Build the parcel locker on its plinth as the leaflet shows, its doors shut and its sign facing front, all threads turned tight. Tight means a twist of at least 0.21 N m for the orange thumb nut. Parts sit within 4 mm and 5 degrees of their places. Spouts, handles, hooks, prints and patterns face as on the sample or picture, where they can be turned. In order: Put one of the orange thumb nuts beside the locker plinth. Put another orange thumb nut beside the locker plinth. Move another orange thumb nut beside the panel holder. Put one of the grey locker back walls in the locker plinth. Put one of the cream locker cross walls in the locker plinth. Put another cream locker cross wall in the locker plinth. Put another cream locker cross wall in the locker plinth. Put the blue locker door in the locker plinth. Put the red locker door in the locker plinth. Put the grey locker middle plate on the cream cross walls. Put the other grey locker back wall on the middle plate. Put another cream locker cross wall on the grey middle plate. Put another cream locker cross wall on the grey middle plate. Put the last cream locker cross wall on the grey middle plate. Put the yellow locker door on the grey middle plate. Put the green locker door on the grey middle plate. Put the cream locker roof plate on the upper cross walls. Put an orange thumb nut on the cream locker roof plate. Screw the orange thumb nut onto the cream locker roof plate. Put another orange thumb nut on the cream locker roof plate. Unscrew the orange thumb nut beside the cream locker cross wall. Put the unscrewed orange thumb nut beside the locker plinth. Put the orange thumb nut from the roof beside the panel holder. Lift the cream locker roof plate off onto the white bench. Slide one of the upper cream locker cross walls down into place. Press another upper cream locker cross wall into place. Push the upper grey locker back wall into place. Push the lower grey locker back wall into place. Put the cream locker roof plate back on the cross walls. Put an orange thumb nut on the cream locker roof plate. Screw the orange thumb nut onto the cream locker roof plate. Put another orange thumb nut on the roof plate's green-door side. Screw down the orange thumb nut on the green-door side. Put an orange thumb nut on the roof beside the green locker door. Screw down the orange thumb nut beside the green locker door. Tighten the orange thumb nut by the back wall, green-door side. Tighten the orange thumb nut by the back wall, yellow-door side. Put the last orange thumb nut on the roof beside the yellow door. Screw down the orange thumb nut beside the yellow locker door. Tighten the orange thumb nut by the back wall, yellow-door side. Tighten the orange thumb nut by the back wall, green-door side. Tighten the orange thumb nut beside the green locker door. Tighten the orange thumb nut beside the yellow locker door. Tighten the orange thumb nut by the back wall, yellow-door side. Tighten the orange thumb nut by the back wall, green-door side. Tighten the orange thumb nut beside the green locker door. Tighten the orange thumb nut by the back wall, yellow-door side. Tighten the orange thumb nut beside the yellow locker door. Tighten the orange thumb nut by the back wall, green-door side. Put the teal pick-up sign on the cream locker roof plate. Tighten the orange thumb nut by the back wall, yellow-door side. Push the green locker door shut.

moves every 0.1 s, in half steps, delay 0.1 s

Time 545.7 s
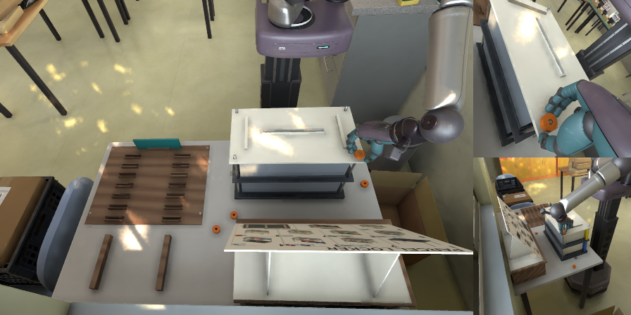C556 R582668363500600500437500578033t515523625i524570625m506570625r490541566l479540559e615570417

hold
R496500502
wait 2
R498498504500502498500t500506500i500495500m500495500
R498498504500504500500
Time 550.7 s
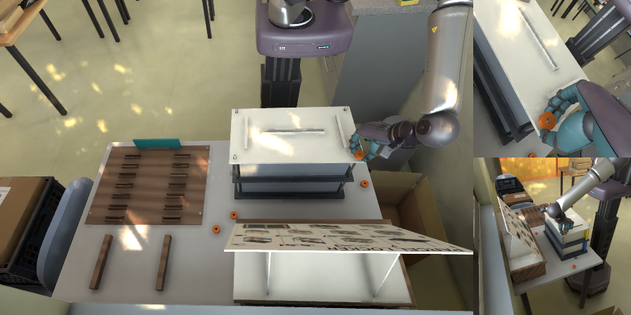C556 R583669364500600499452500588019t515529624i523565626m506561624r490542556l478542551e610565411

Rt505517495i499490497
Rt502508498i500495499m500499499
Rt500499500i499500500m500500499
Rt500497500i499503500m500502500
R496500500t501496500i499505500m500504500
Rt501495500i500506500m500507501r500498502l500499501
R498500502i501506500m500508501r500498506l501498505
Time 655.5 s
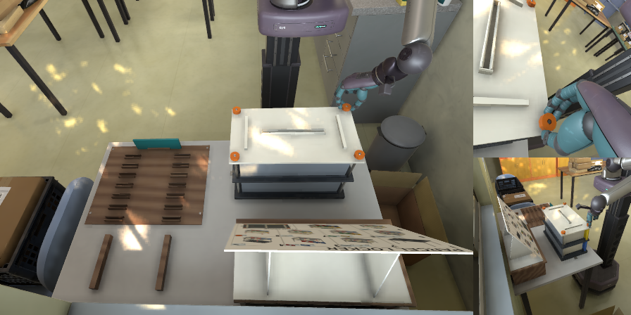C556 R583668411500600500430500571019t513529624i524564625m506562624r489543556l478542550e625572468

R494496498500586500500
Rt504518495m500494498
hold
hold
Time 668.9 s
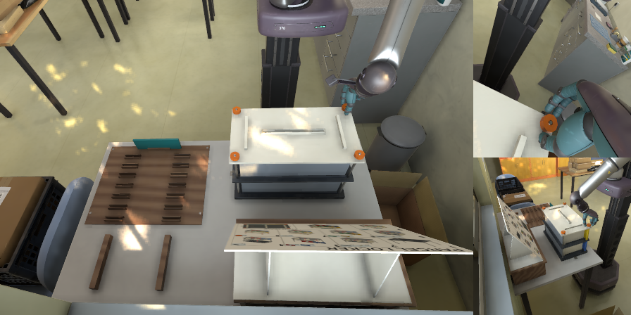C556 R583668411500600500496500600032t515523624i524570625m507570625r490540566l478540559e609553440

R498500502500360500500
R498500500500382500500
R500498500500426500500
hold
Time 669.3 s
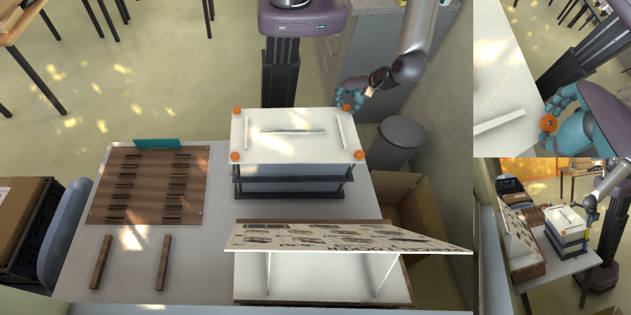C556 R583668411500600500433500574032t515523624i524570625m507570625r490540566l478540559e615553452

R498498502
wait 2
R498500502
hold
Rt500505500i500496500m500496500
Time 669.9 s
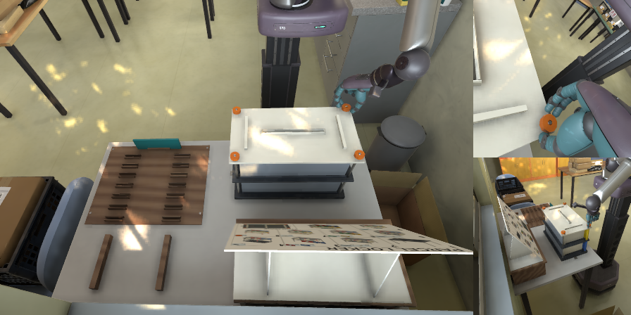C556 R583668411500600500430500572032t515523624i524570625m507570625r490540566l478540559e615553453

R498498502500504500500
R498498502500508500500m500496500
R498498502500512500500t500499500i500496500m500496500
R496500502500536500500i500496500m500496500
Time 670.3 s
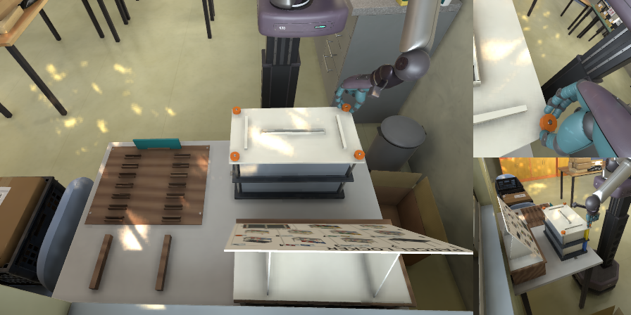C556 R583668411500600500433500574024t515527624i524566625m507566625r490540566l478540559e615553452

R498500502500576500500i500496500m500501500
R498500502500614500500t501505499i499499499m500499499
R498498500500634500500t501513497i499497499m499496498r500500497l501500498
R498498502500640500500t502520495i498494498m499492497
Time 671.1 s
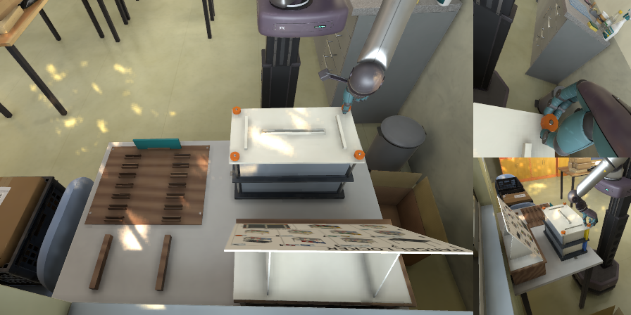C556 R583668411499600500558500581020t515529624i524562625m506564625r490540562l479540556e603550433

R500498502498642498500r500500497l500500498e462466483
R498498502498640500500
R498498500500640500500t501517495r500501497l500501498
R498498500500640500500e490466518
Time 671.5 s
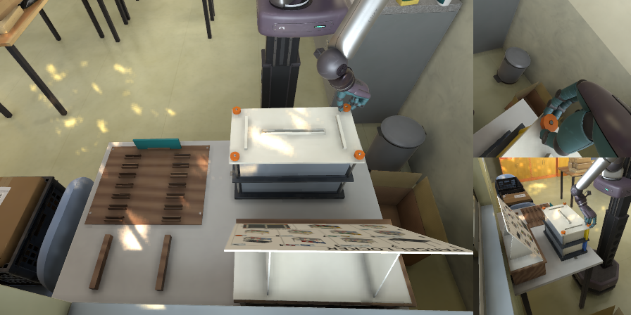C556 R583668411500600500599500512020t515529624i524562625m506564625r490540559l479541553e597544431

R498498500498642500500
R498498500498640500500i499494498r499501499l500501498e521474552
R496498500498642500500
R496498500498640500500e544478593
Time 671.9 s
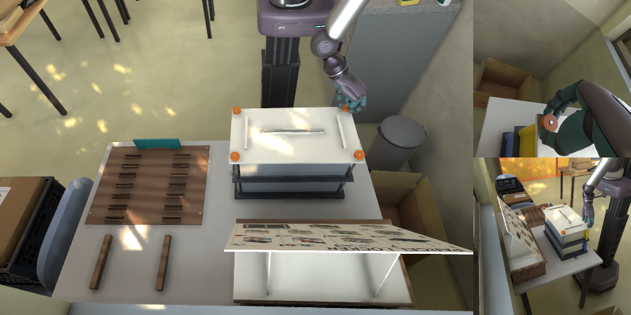C556 R583668411500600501576500436020t515529624i524562625m506564625r490541557l478542551e598539438

R496498498498638502500r500501499
R494498498498636502500e557488637
R492498500498638502500
R492498502498638500500
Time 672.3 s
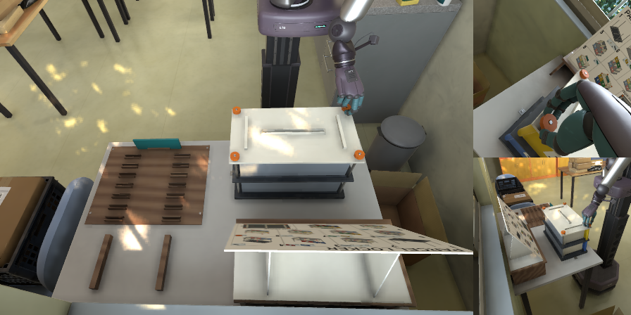C556 R583668411499600500517500401020t516528624i524562625m506564625r490542556l478542551e604537452

R494500504498630500500
R500500504500622498500t497518494r500501500e582630714
R502500502500622498500e567650671
R500498500500630500500
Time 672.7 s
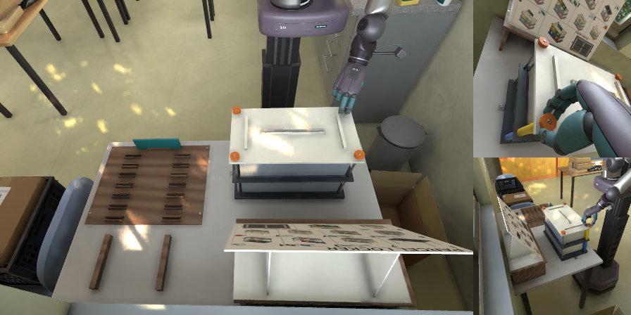C556 R583669411501600501438502422020t516529624i525563625m506564624r490543556l478542551e620552490

R498498500500638504500
R498498500500640504500
R496498500500642504500
R496498500500640502500
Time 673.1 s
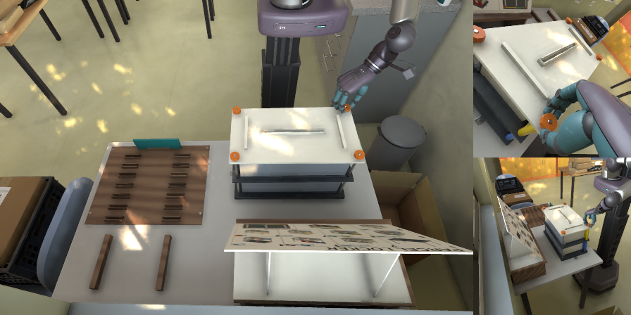C556 R583668411501600499400501491020t515529624i525563625m506564625r490543556l478542551e625570490

R496498500502642502500
R496498502502640500500e496516366
R496498502502642500500
R496498502502636500500
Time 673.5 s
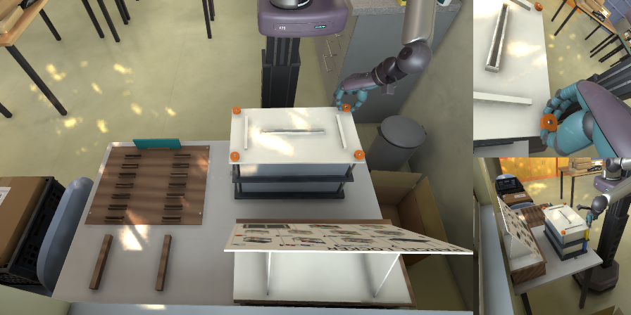C556 R583668411500600499426500567020t514529624i525563625m506564625r490543556l478542551e626573469

R496498502502600500500e480500408
R498498502502556498500
hold
hold
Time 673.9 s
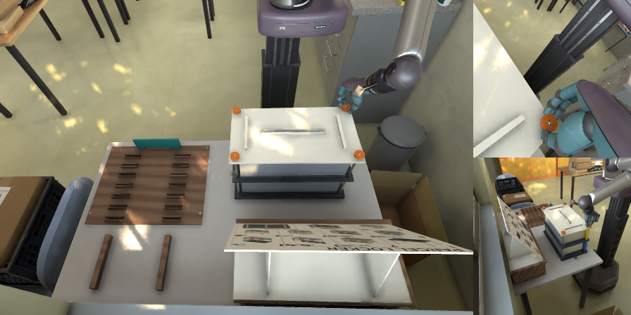C556 R583668411500600500462499592020t513529624i524562625m506564625r490543556l478542551e623573458

hold
R498498502500500500500
hold
hold
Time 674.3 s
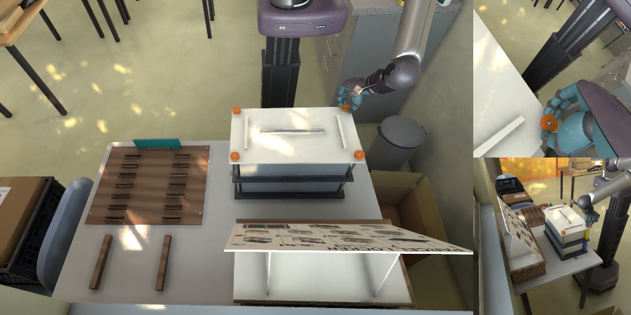C556 R583668411500600501463499593020t513529624i524562625m506564625r490543556l478542551e623573457

hold
R498498502498496500500t502515496m500492497
R498498502498494500500t501507499i499498500m500496499
R498498502498490500500t500499500i500501500m500501500
R498498502500482498500t499498500i500503500m500503500
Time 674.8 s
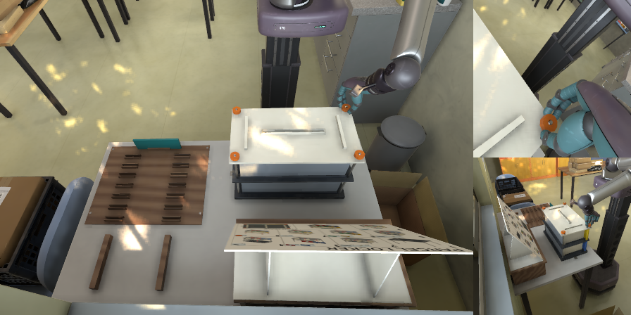C556 R583668411500600500462500592022t514527624i524563625m506564625r490543556l478542551e623573458

R498500502500444498500t499496500i500505500m500505500
R496500500500404500500e518506580
R498500502498374500500i500502500m500502500
R498498502498362500500i500502500m500501500r500499502l500499501e515502632
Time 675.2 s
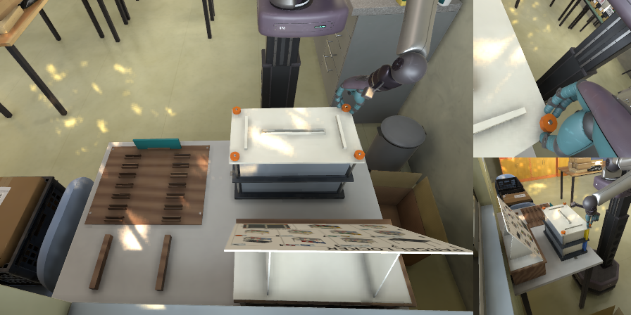C556 R583669411500600500433500574030t513524624i524567625m506569625r490543556l478542551e624573463

R498498500498358500500t501500500i500502500r500500504l501497503
R496498500500358502500r500499504l500499504
R498496500498358502500i499502500m500501500r500497504l500499503
R498498500498358502500t501500500r500498504
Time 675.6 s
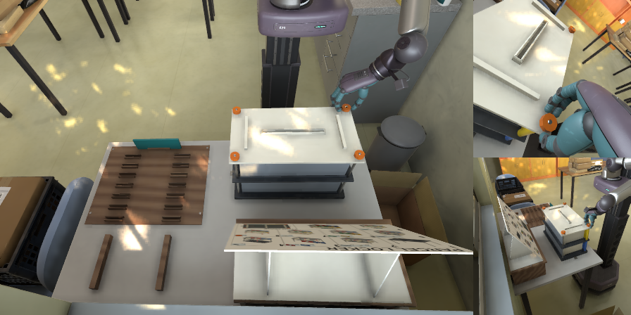C556 R583669411501600501400501493031t514524624i524569625m506570625r490541560l478540554e625569489

R498498500498360500500r500498503l500500502
R496498500498364502500r500500502
R496498498498370502500r500500502
R496498498498374502500l501500502
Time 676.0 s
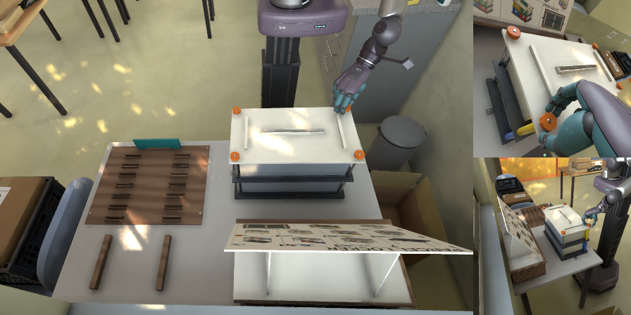C556 R583669411500600501435501424032t515524624i523570625m506570625r490540564l478540556e620554491

R498496496498372500500
R502496496498366498500i501500501m500501501e424416301
R506498498500362496500l500499501
R508498504502360496500r500500501
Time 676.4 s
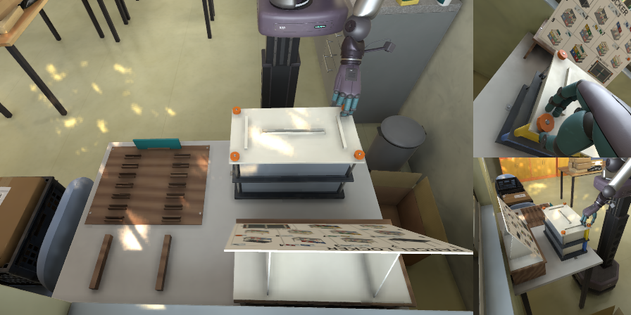C556 R582668410498600499505500400032t515523624i524571626m506570625r490540565l479540558e609538461

R504498508502358496500e443510355
R500500508502358496500i499500499l500500501e448522375
R496500508502358496500e458528399
R494500506502360498500e465528421
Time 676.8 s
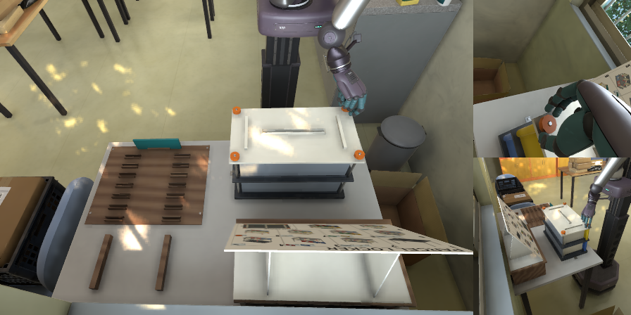C556 R584668411499600499577500436032t515523624i524570625m506570625r490540566l478539559e600540439

R492500504502358500500
R492500502502358500500e495534460
R492500502502358500500e508538476
R492500500502358502500e522540490
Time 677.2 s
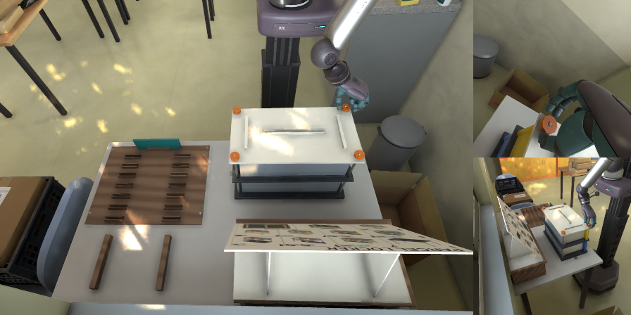C556 R584668411501600499599499512033t515523624i523570625m506570625r490540566l478539559e598545432

R492500500500358502500e530540503
R492500500500360502500e536538515
R494500500500360500500e542536527
R494498500500360502500
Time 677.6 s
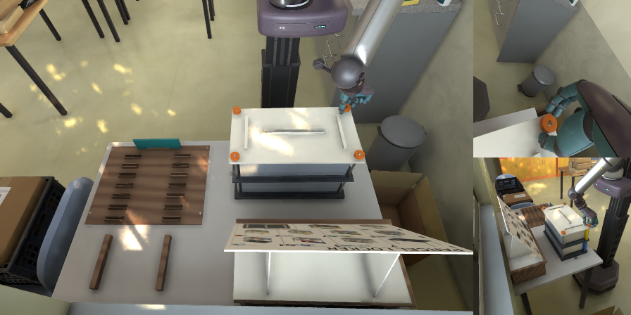C556 R583669411500600500558500581032t515523624i523570625m506570625r490540566l478539559e603551434

R496498500500360502500
R498500502500360502500
R498500502500360502500
R498498500500360500500
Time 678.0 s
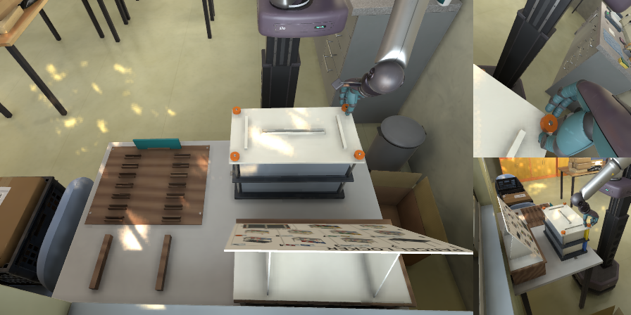C556 R583669411500600500480500598032t515523624i523570625m506570625r490540566l478539559e611554443

R498498500500384500500
R500498502500428500500
R498500502500468502500
hold
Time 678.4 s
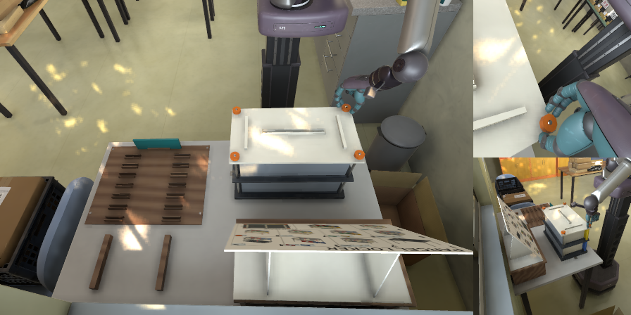C556 R583668411500600500434500575032t515523624i523570625m506570625r490540566l478539559e615554452

hold
hold
R498498502500502500500t500505500i500496500m500495500
R498498502500506500500
R498498502500510500500t500505500m500495500
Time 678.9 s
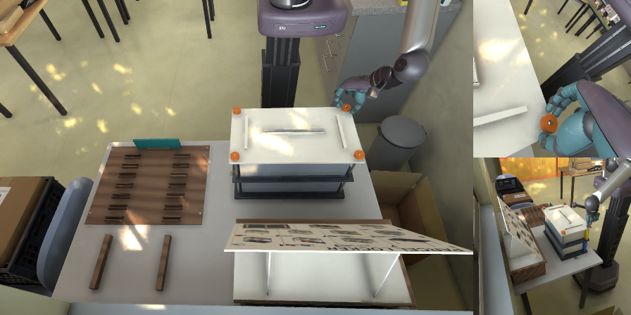C556 R583668411500600500434500575028t515525624i523569625m506568626r490540566l478539559e615554452

R498500502500518500500t500499500i500496501m500494500
R498500504500542500500
R498500504498570500500i500495500m500500499
R498498502498600500500i500493500
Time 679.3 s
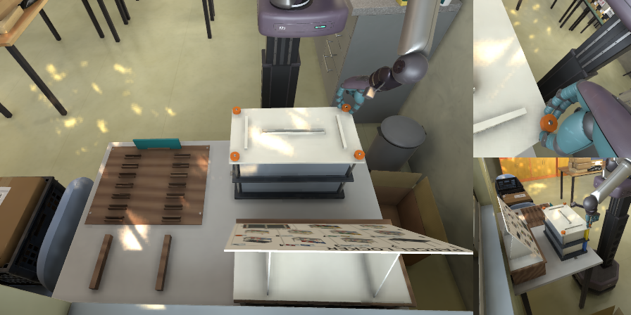C556 R583668411499600500446499584024t515525625i523564626m506563626r490540566l478539559e614555448

R498498500500620498500i500495500e465498433
R498498500500632498500t501513497i499494498m500492498r500500499l501500499
R500500500500636498500t502523493i498490495m500487496r500500497l501500497
R500498500500636498500t503529490i497486494m499483494
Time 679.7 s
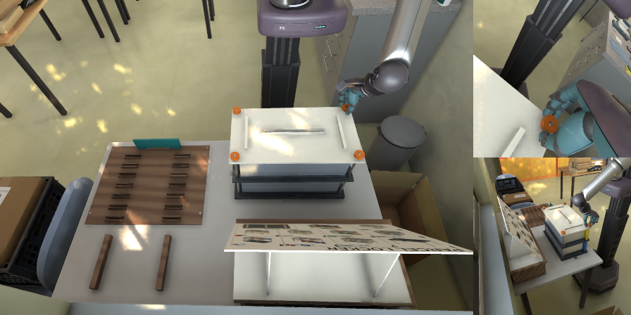C556 R583668411499600500502500600022t515526624i524561626m506565625r490540566l478539559e609554440

R500498500500638498500t503531488i497484493m499482492r500500497
R500498500498638498500t504533486i497482493m499481491r500500497l500500498e459468471
R498498500498638500500t503533486l501500498
R498498500498636500500t502526490i497486494m499485493r500500497l501501498e474466496
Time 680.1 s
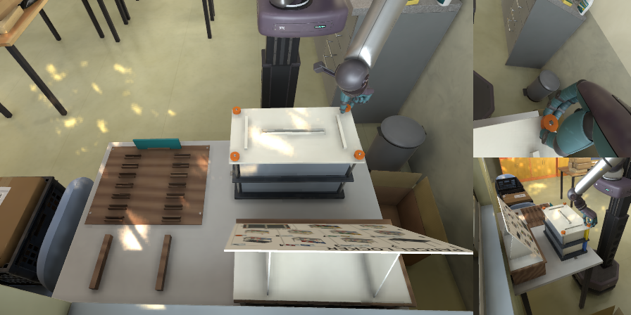C556 R583669411500600500580500560018t516529624i525561625m506563625r490540561l479539556e600549432

R498498500500634500500t501523492i497488495m499486494r500500497l500501498
R498498500500626500500t502526490i496486495m499484493l500500498e488468514
R496496500500614500500t503530488i497485494m500483492r500501498l500500498
R496498500498596500500t503533486i496483493m500482491l500501498
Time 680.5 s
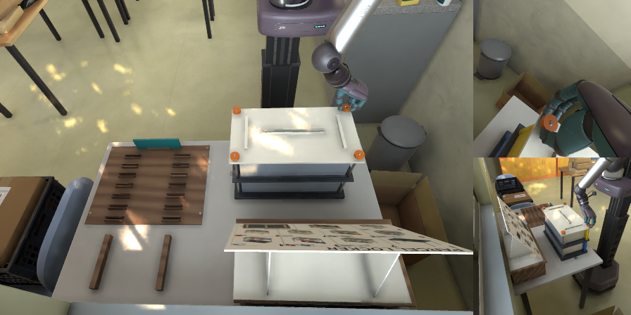C556 R583669411500600501599500488019t516529624i524561625m506563625r490540558l479540553e597543433

R496498500498582500500r500501499e509482528
R496498502498574500500t502526490i497486495m499485493r499501498
R496496502500570500500t501524491i497487495m499485494l500501499
R496496502500570500500t502528489i497485494m499483492r499501499e521488544
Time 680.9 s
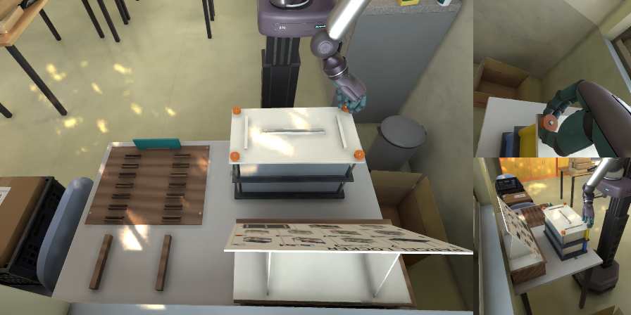C556 R583669411500600500582500443019t516529624i524561625m506563625r490541557l478541551e599540437

R496498500500570500500t502531487i497483493m499482491r500502499
R496498502498570500500t503533486i497482493m499481491
R496498502498570500500
R496496502498570502500t502529488i496485494m499482492
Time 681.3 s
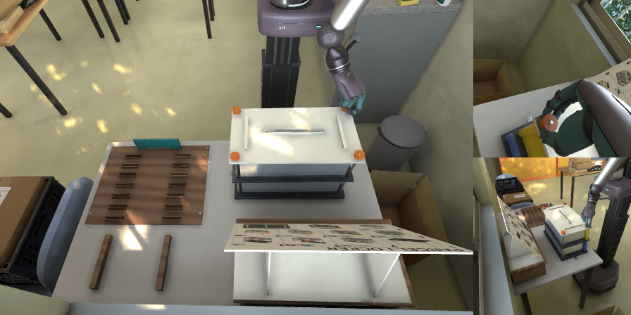C556 R583669411500600500552500415018t515529624i525561625m507563625r490543556l478542551e603539445

R496496502500570502500t501524491i496488495m498485493e527488577
R496496502500570500500t502528489i496486495m498483492
R496498502500572500500t503531487i496484494m498481491
R494498502500572500500t503533486i496483493
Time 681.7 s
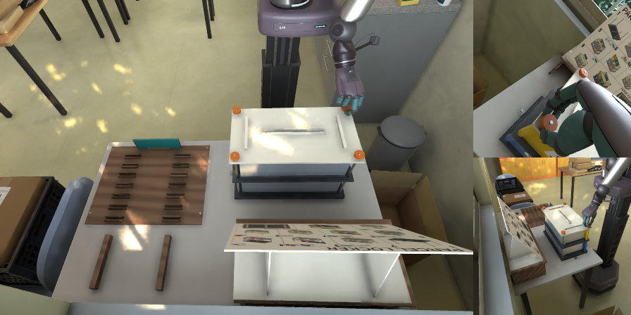C556 R583669411500600500514500401019t515529624i525561625m507563625r490543556l478542551e607537457

R494498502500572500500
R494498502500570500500
R494498502500570502500
R496498504500570502500
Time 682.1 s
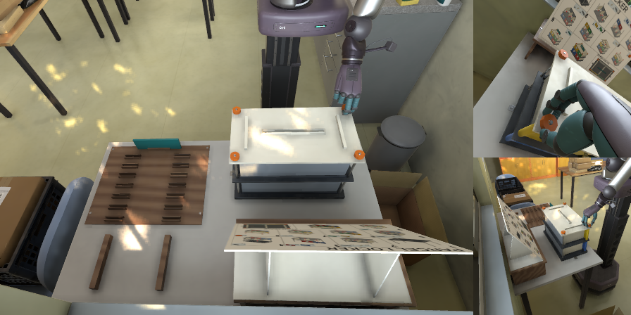C556 R583669411500600500473500404018t516529624i525561625m507563625r490543556l478542551e613541473

R496498504500570502500
R496498504500570500500e544614629
R498496502500570500500
R496496502500570500500
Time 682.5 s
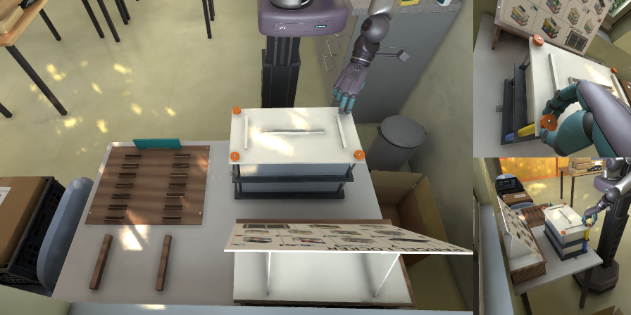C556 R583669411501600500437501423018t516529624i525561625m507563625r490543556l478542551e621557495

R498496502500570502500
R496496502500570502500
R496496502500570502500m498480490
R496496502500570502500
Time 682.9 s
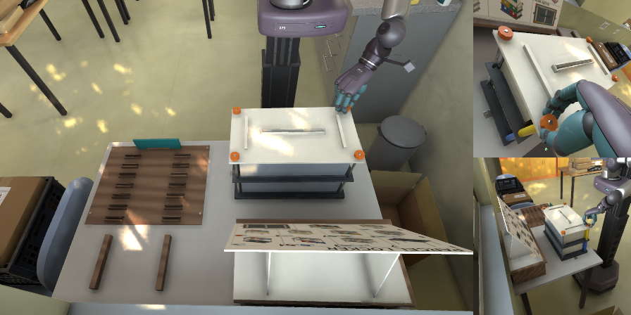C556 R583669411501600500411501454018t516529624i525561625m507563625r490543556l478542551e624570498

R496496502500570502500
R496496502500570502500
R496496502500570500500e509522442
R496496502500570500500
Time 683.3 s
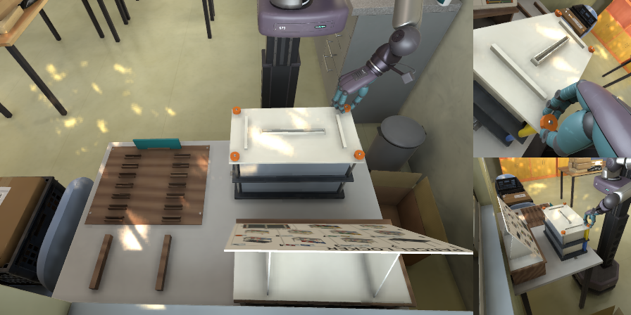C556 R583669411500600500400500493018t516529624i525561625m507563625r490543556l478542551e626574491

R498496504502570500500
R498496504502570500500
R498496504502572500500e501512430
R498496504500572500500
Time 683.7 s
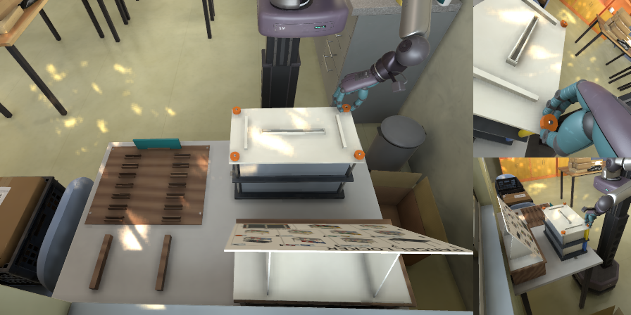C556 R583669411500600500406500533018t515529624i525561625m507563625r490543556l478542551e627576480

R498496502500570500500
R498496502500570500500
R498496502502570500500
R498496504502572500500t505533486i496484494e489496436
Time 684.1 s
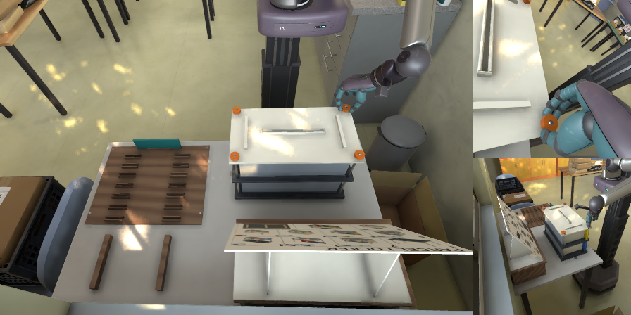C556 R583669411500600499427500568018t514529624i525561625m507563625r490543556l478542551e626576468

R500496504500568500500
R500496504500548500500
R500496502500526500500
hold
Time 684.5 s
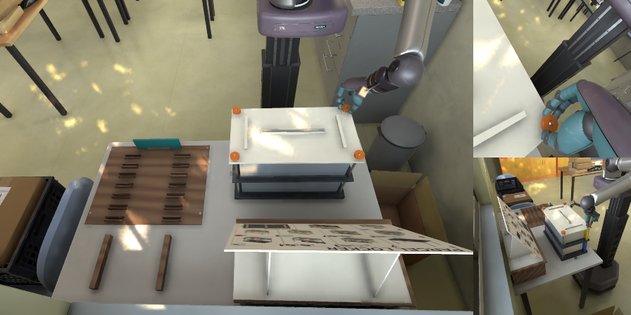C556 R583669411500600500454500589018t512529624i525560625m507563625r490543556l478542551e624576461

Rt508533486i496485494m498479489
R498498502
hold
hold
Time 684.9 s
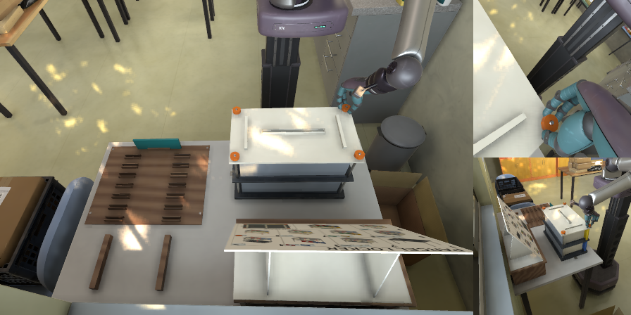C556 R583669411500600500456500590016t512529624i524561625m500560624r490543556l478542551e624576460

hold
hold
R498498502
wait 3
Rt507530489
Rt503514496i498493498m504492496
Rt500499500i500501500m500501500
Rt500498500i500503500m499502500
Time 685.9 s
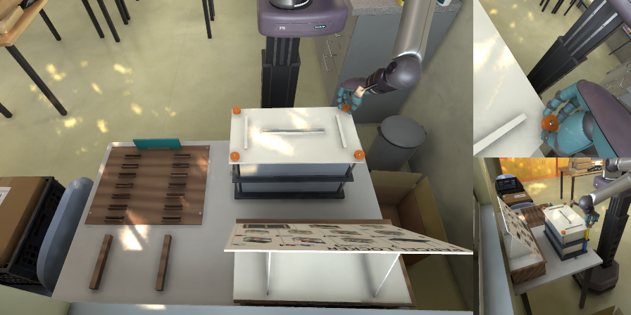C556 R583669411500600500456500590018t513528624i524561625m501560624r490543556l478542551e624576460

Rt500496500i500504500m497504500
Rt501493500i500510500m499510501r500499502l500499501
Rt502494500i499510500m503509501r500498506l501498505
Rt502497500i499506500m505506501r500499504l500498504
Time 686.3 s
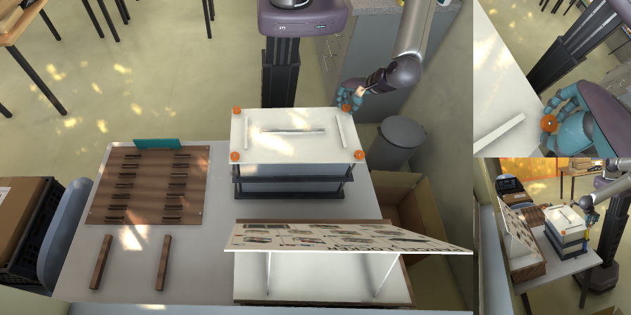C556 R583669411500600500457500590027t513524624i524566625m498565624r490543556l478542551e624576460

Rt501500500m506502500r500498504l501498504
R498484500500486500500i500499500m504501500r500499505l500499504
R498462500500466500500m503501500
R498450490500438500500r500501503l500500503
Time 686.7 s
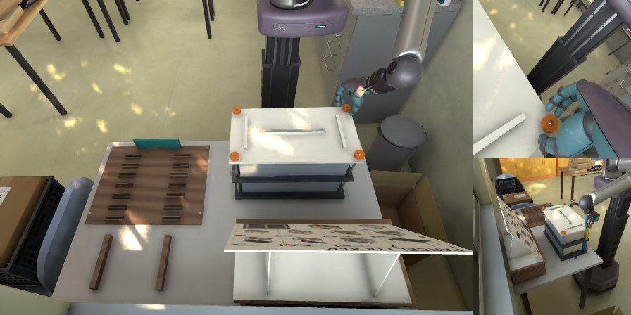C556 R583668411500600500453500588036t514521624i524572625m505571625r490540563l478539557e624575462

R496450476500418500500r500500502e509480564
R497464464500402500500e509492564
R497474456500396500500e507496562
R497484452500394500500e505494560
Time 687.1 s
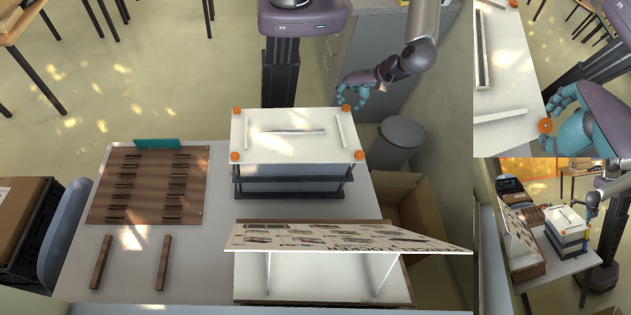C556 R582660406500600500418500557036t514521624i524572626m506572625r490540566l478539559e626572472

R497490448498394500500e501492552
R497492444498394500500e499486546
R497494442498392500500e497480540
R497496442498392502500e494468526
